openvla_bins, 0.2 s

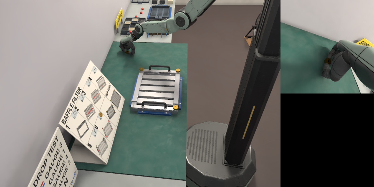R -88 -285 1770, 6 73 68, -78 -39 49, 11, tips 22 34 128, 24 76 130, 8 53 87, -13 48 77. Base. Camera 976, -6 -74 -67

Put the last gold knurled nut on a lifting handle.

128 128 128 128 128 128 0 128 129 128 128 127 127 128 128 126 128 128 126 128 128 128
